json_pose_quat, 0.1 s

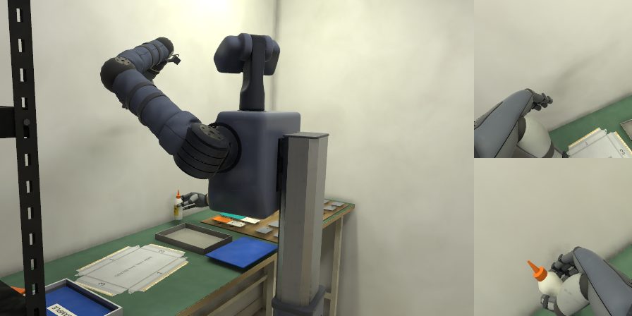R 622 -453 100, 66 69 -30, 73 -69 3, 32, tips 15 21 124, 20 68 125, 4 69 125, -13 68 122, -27 66 109. L 530 -103 554, 0 0 -100, -100 0 0, 96, tips 15 12 123, 21 -106 124, 4 -106 125, -13 -107 122, -28 -104 102. Base. Camera -392 955 583, 45 -88 -15, -89 -46 3
{"right": {"position": [0.622, -0.453, 0.100], "rotation": [0.221, -0.738, -0.328, -0.547], "gripper": 0.032, "thumb": [0.015, 0.021, 0.124], "index": [0.020, 0.068, 0.125], "middle": [0.004, 0.069, 0.125], "ring": [-0.013, 0.068, 0.122], "little": [-0.027, 0.066, 0.109]}, "left": {"position": [0.530, -0.103, 0.554], "rotation": [0.000, 0.707, -0.707, 0.000], "gripper": 0.096, "thumb": [0.015, 0.012, 0.123], "index": [0.021, -0.106, 0.124], "middle": [0.004, -0.106, 0.125], "ring": [-0.013, -0.107, 0.122], "little": [-0.028, -0.104, 0.102]}, "base": [0.000, 0.000, 0.000]}

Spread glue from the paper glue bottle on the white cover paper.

{"right": {"position": [0.623, -0.455, 0.093], "rotation": [0.223, -0.737, -0.317, -0.554], "gripper": 0.018, "thumb": [0.016, 0.049, 0.116], "index": [0.020, 0.051, 0.119], "middle": [0.004, 0.061, 0.123], "ring": [-0.012, 0.065, 0.121]}, "left": {"position": [0.530, -0.103, 0.555]}}
